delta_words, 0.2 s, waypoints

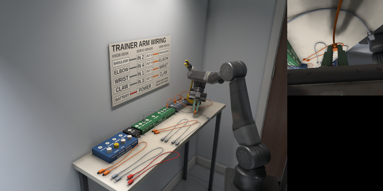R 333 593 1355, -23 79 -57, 96 9 -26, 11. Base. Camera 1463, 0 34 94, 100 1 0

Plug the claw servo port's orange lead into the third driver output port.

R left 10 up 15 away 4 tipaway 8 ccw 5 tipleft 2 close 11 B500500500
